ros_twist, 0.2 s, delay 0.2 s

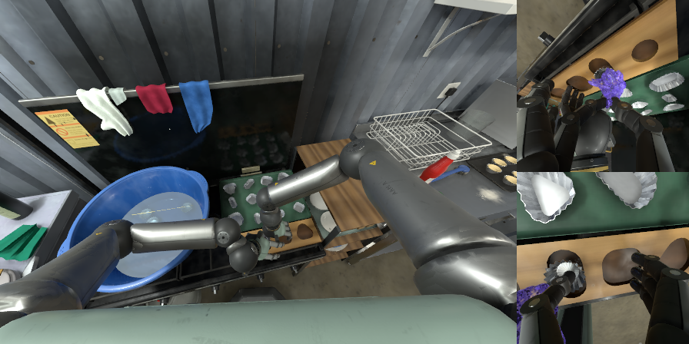R 401 -90 737, 3 -16 -99, 18 -97 16, 84, tips 0 -51 145, 23 50 147, 0 50 147, -23 50 147. L 357 -24 821, 44 -24 -86, 49 87 1, 0, tips 0 18 145, 23 -77 145, 0 1 145, -23 -77 145. Base. Head -2 50. Camera 131 -2 1517, 64 -2 -77, -3 -100 0

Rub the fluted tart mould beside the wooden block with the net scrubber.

right_twist: {linear: {x: 0.000, y: 0.000, z: 0.000}, angular: {x: 0.00, y: 0.00, z: 0.00}}
right_gripper: {position: 0.087}
right_thumb: {thumb_x: 0.000, thumb_y: 0.000, thumb_z: 0.000}
right_index: {index_x: 0.000, index_y: 0.000, index_z: 0.000}
right_middle: {middle_x: 0.000, middle_y: 0.000, middle_z: 0.000}
right_ring: {ring_x: 0.000, ring_y: 0.000, ring_z: 0.000}
left_twist: {linear: {x: -0.001, y: -0.004, z: 0.021}, angular: {x: 0.00, y: 0.00, z: 0.00}}
left_gripper: {position: 0.000}
left_thumb: {thumb_x: 0.000, thumb_y: 0.000, thumb_z: 0.000}
left_index: {index_x: 0.000, index_y: 0.000, index_z: 0.000}
left_middle: {middle_x: 0.000, middle_y: 0.000, middle_z: 0.000}
left_ring: {ring_x: 0.000, ring_y: 0.000, ring_z: 0.000}
cmd_vel: {linear: {x: 0.000, y: 0.000}, angular: {z: 0.00}}
head: {pan: 0.00, tilt: 0.00}
